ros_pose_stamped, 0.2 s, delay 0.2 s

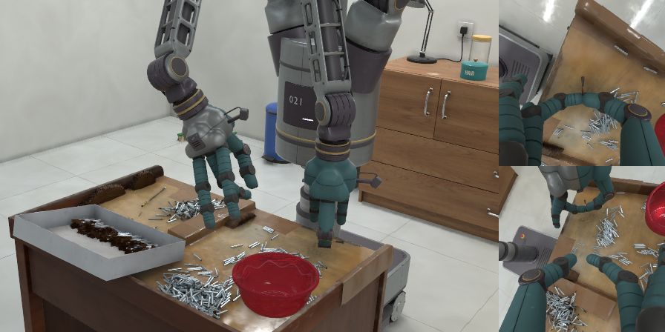R 675 178 153, -36 43 -83, 91 36 -21, 22, tips 0 -27 232, 37 165 206, 0 23 234, -37 165 206. L 589 370 30, -3 -1 -100, 87 48 -4, 0, tips 0 15 208, 37 -132 228, 0 -9 211, -37 -132 228. Camera 1824 1072 757, -74 -57 -35, -62 78 3
right_pose: {position: {x: 0.6749, y: 0.1779, z: 0.1530}, orientation: {x: -0.561, y: -0.774, z: -0.070, w: 0.284}}
right_gripper: {position: 0.0215}
right_thumb: {thumb_x: 0.0000, thumb_y: -0.0265, thumb_z: 0.2318}
right_index: {index_x: 0.0368, index_y: 0.1646, index_z: 0.2061}
right_middle: {middle_x: 0.0000, middle_y: 0.0233, middle_z: 0.2345}
right_ring: {ring_x: -0.0368, ring_y: 0.1646, ring_z: 0.2061}
left_pose: {position: {x: 0.5887, y: 0.3702, z: 0.0295}, orientation: {x: -0.508, y: -0.861, z: 0.014, w: 0.011}}
left_gripper: {position: 0.0000}
left_thumb: {thumb_x: 0.0000, thumb_y: 0.0150, thumb_z: 0.2076}
left_index: {index_x: 0.0368, index_y: -0.1319, index_z: 0.2285}
left_middle: {middle_x: 0.0000, middle_y: -0.0092, middle_z: 0.2106}
left_ring: {ring_x: -0.0368, ring_y: -0.1319, ring_z: 0.2285}

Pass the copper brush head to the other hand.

right_pose: {position: {x: 0.6749, y: 0.1779, z: 0.1530}, orientation: {x: -0.561, y: -0.775, z: -0.070, w: 0.284}}
right_gripper: {position: 0.0218}
right_index: {index_x: 0.0369, index_y: 0.1640, index_z: 0.2063}
right_middle: {middle_x: 0.0000, middle_y: 0.0239, middle_z: 0.2344}
right_ring: {ring_x: -0.0369, ring_y: 0.1640, ring_z: 0.2063}
left_pose: {position: {x: 0.5916, y: 0.3674, z: 0.0478}, orientation: {x: -0.566, y: -0.824, z: 0.004, w: -0.002}}
left_thumb: {thumb_x: 0.0000, thumb_y: 0.0129, thumb_z: 0.2061}
left_index: {index_x: 0.0369, index_y: -0.1313, index_z: 0.2283}
left_middle: {middle_x: 0.0000, middle_y: -0.0046, middle_z: 0.2084}
left_ring: {ring_x: -0.0369, ring_y: -0.1314, ring_z: 0.2283}
